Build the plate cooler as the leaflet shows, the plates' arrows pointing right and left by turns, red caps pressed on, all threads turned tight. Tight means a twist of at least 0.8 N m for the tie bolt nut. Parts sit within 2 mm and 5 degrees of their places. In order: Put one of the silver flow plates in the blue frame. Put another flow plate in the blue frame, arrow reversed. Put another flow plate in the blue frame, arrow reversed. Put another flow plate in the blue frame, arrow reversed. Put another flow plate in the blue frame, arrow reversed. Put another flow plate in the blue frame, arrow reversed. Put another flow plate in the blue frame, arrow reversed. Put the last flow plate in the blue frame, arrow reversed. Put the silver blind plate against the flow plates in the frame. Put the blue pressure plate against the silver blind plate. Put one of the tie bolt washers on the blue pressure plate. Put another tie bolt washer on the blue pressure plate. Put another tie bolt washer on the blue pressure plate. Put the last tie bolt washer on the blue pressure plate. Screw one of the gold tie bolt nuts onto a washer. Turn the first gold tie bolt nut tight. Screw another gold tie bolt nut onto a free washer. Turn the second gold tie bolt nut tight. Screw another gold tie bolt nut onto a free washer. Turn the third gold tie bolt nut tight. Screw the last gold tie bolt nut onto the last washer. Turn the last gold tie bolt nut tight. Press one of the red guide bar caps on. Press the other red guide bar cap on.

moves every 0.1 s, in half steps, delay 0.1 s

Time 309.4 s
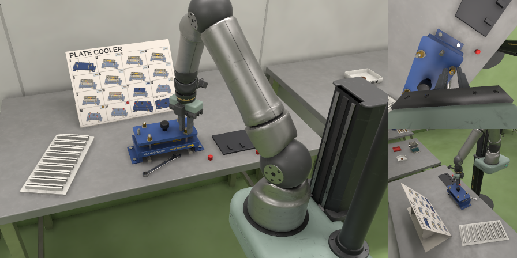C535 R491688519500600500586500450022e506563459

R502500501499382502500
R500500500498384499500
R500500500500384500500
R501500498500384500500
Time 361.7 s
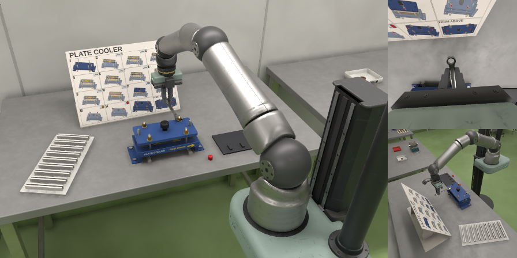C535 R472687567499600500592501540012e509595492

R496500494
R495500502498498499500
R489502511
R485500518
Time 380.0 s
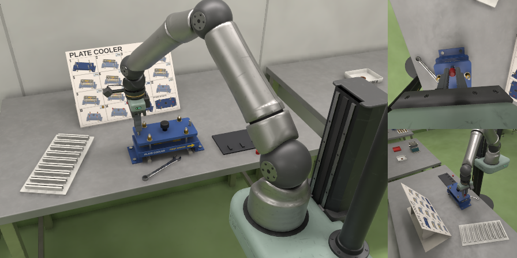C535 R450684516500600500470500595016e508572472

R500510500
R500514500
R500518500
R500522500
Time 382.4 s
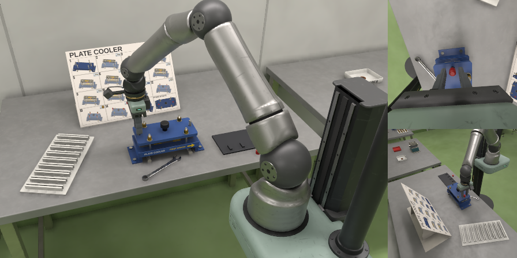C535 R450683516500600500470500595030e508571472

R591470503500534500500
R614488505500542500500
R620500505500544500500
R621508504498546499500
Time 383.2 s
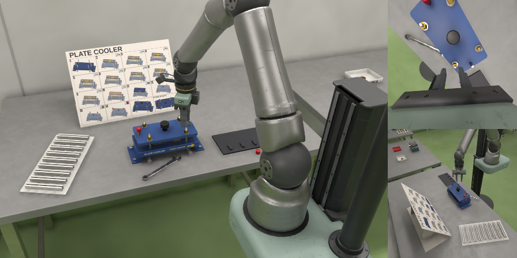C535 R494678518500600500526500596030e528556463

R617524502501544498500
R616526504498544499500
R618528505498544499500
R618532505500542500500e543508521
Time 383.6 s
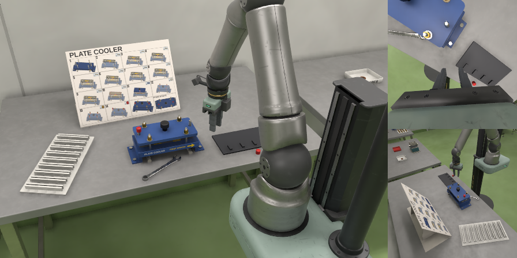C535 R521683519500600500558500582030e536554464

R614534503500542500500e546512526
R610540504501542498500e541516533
R599542504501538498500e538522536
R574544503500526500500
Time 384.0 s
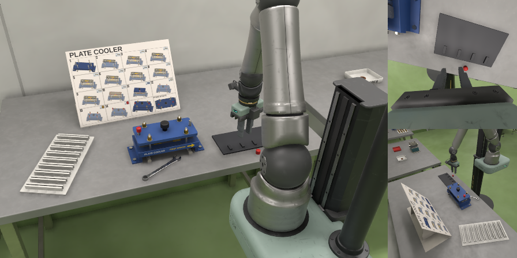C535 R546691519500600500581500559030e546557470

R544538502500516500500
R519522501
hold
hold
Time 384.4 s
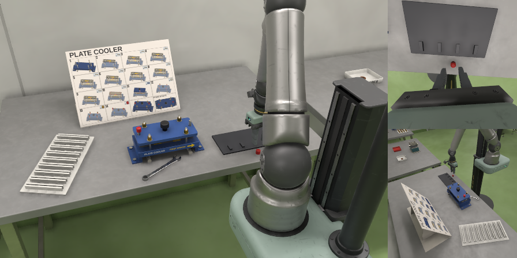C535 R557699520500600500589500547030e551561476

hold
R500500500
hold
hold
R501518503
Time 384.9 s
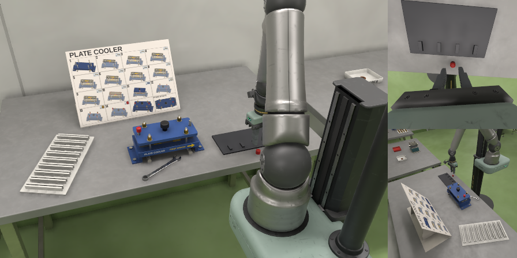C535 R558699520500600500588500547030e551561476

R501538503
R501544503
R500540500
R500530500
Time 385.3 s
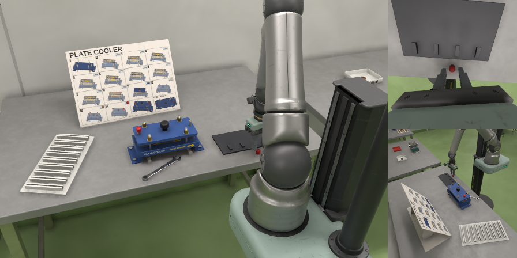C535 R558706520500600500588500547030e551566481

R500520500
R501510498
hold
R500500500
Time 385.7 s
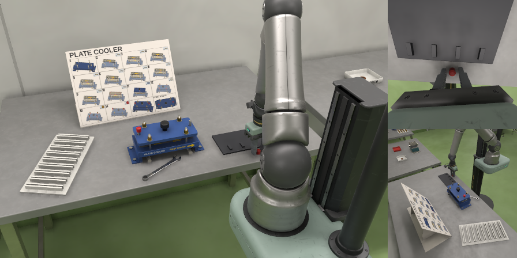C535 R558710520500600500588500547030e552569484

hold
R500500500500502500470
hold
R500500500500500500500
hold
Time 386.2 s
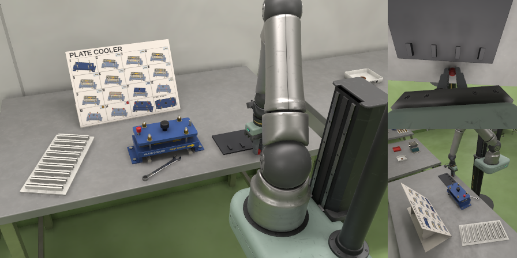C535 R558710520500600500589500546016e552569484

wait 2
R497478501
R490456503500498500500
R466440504500496500500
R438434511500494500500
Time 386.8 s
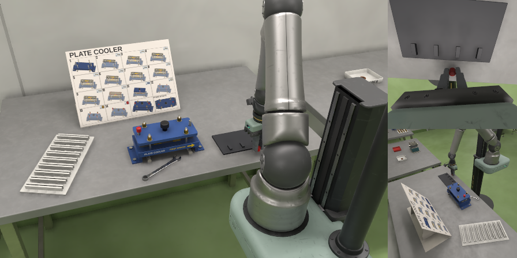C535 R557706520500600500588500547016e551566481

R417432515500490500500
R408436516500488500500
R403442518500488500500
R398448519500488500500
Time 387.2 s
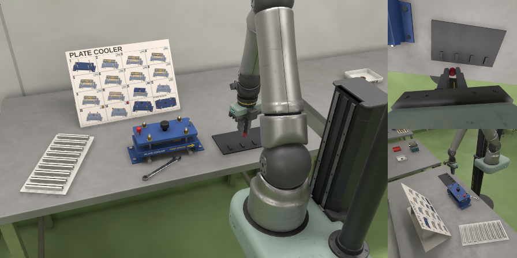C535 R540691523500600500585500553016e541558471

R396452520500488500500
R394456519500488500500
R391462520500488500500
R393472521500488500500
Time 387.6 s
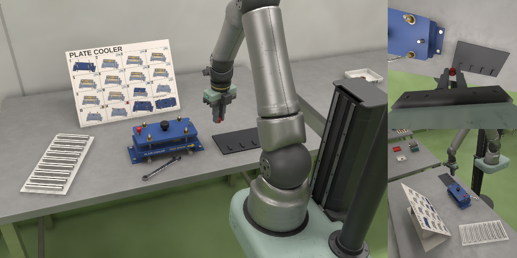C535 R517680528500600500580499560016e532557466

R406490517499488502500
R424510514499490502500
R458526510
R486532503
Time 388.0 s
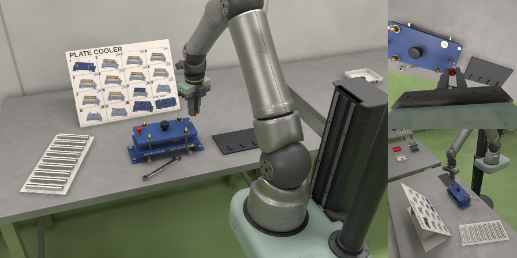C535 R497677532500600500574500567016e523561468

R500520500
hold
hold
hold
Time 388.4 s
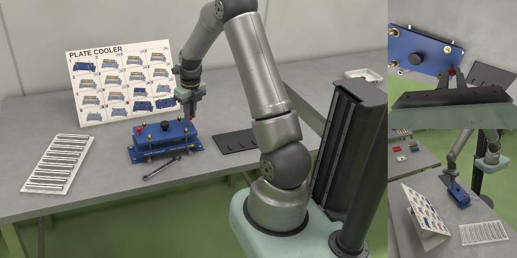C535 R495681532500600500574500567016e522563470

R500500500
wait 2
R500502500
R500506500
R500510500
R500512500
R500512500
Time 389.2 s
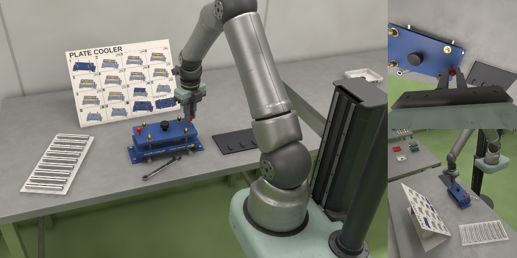C535 R495683532500600500574500567016e521563470

R500512500
R500510500
R500510500
R500512500
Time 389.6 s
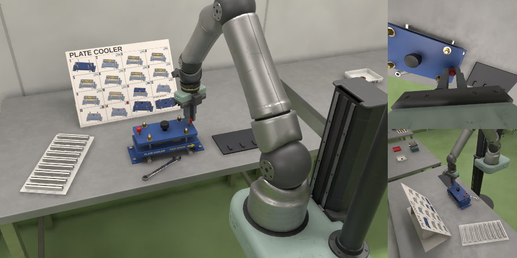C535 R495685532500600500574500567016e521564472

R500518500
R500522500
R500526500
R500528500
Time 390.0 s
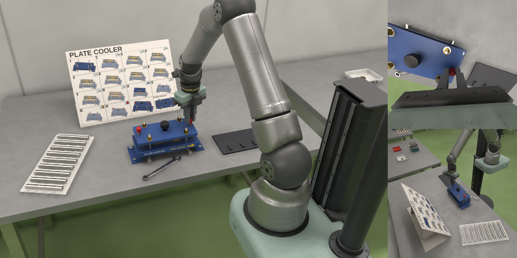C535 R495685532500600500574500567016e521564472

hold
hold
hold
R501510498
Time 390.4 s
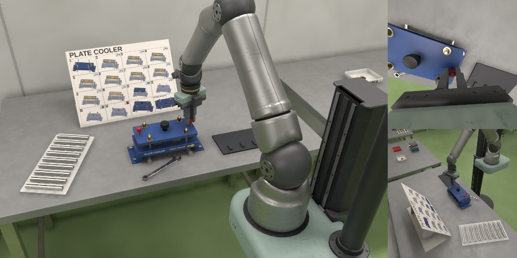C535 R495686532500600500574500567016e520565472

R501500498
R501498498
hold
hold
R500500500500500500500
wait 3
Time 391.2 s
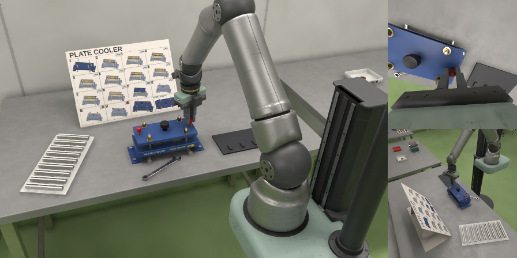C535 R495686532500600500574500567016e520565472

R500500500500500500514
hold
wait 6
R502500501
hold
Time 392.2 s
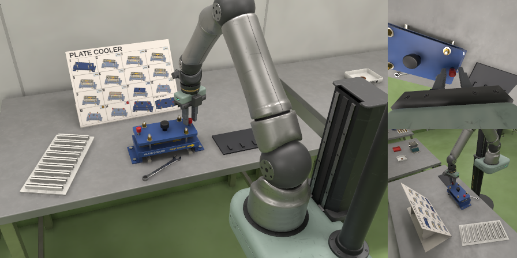C535 R495686532500600500574500567030e520565472

hold
hold
R501474498500500500515
R502448494
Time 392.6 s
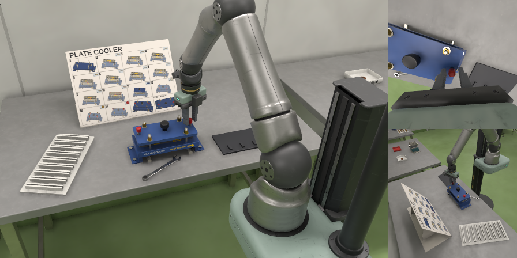C535 R495686532500600500574500567035e521565472

R509428478
R518420458
R531422437
R538430424
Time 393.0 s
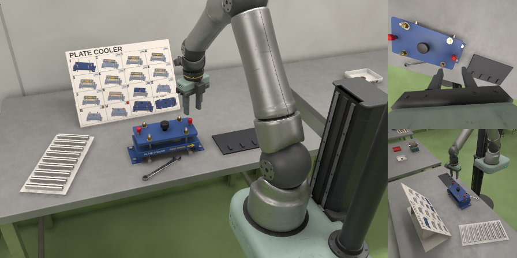C535 R498669525500600501574500567045e525556462

R538438423
R537446426
R529460441
R520472458
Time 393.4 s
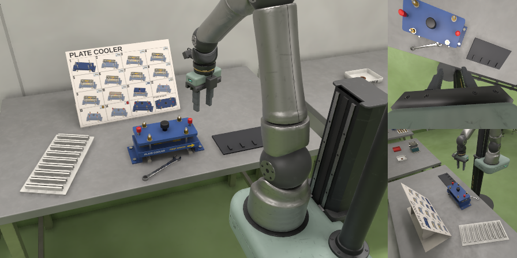C535 R506656509499600501574500567045e536546443

R510486478
R505496493
hold
R499500502
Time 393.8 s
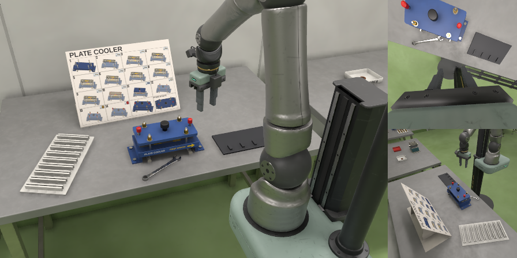C535 R508653505500600500574500567045e539543437

hold
hold
hold
hold
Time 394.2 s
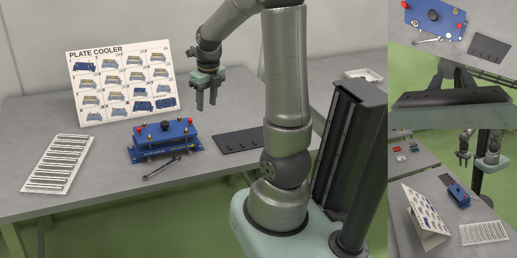C535 R508653505500600500574500567045e539544437

hold
hold
hold
hold
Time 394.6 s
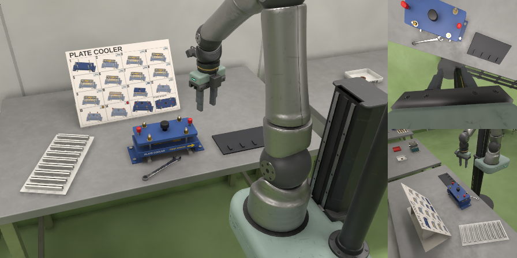C535 R508653505500600500574500567045e539544437

done
